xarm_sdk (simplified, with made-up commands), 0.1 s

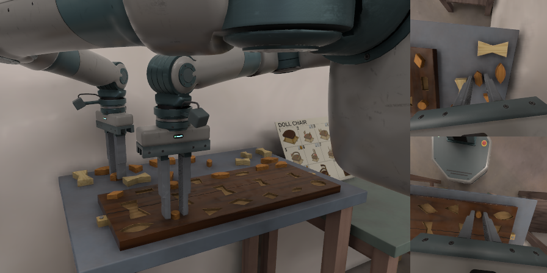R 389 220 36, 1 0 -100, 0 100 0, 24. L 696 269 21, 0 -1 -100, 97 26 -1, 33. Base. Camera -144 419 318, 87 -43 -23, -44 -90 0
right.set_servo_cartesian([389.0, 219.8, 36.5, 180.0, 0.4, 179.7])
right.set_gripper_position(162)
left.set_servo_cartesian([695.6, 268.9, 21.0, -179.6, 0.3, 104.8])
left.set_gripper_position(221)
base.move(0.0, 0.0, 0.0)

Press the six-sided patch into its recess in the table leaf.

right.set_servo_cartesian([399.2, 205.0, 57.5, 180.0, 0.3, 183.2])
left.set_servo_cartesian([695.2, 268.6, 19.9, -180.1, 0.0, 104.8])
left.set_gripper_position(61)
